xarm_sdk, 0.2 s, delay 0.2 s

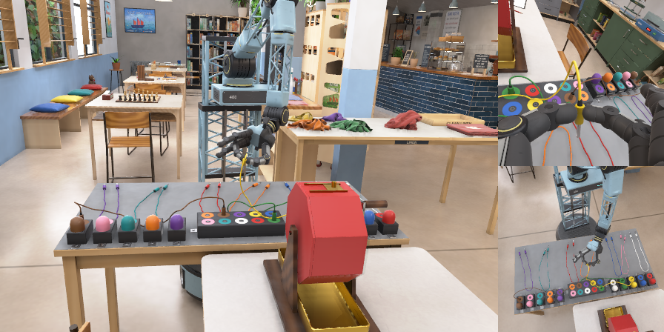R 713 -156 209, 61 -64 -46, -55 -76 33, 6, tips 0 -17 158, 30 95 176, 0 12 160, -30 95 176. Base. Camera 1984 -549 614, -91 29 -31, 30 95 4
arm.set_servo_cartesian([713.4, -155.7, 209.2, 143.9, -55.4, -5.0])
arm.set_gripper_position(32)
arm.move_thumb(0.0, -17.2, 157.9)
arm.move_index(30.3, 94.7, 176.3)
arm.move_middle(0.0, 11.9, 160.5)
arm.move_ring(-30.3, 94.8, 176.2)
base.move(0.0, 0.0, 0.0)

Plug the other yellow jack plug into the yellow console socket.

arm.set_servo_cartesian([789.7, -141.5, 195.5, 153.3, -72.2, -17.0])
arm.set_gripper_position(0)
arm.move_thumb(0.0, -11.0, 154.1)
arm.move_index(30.3, 94.6, 176.3)
arm.move_middle(0.0, -0.2, 153.6)
arm.move_ring(-30.3, 95.1, 176.1)
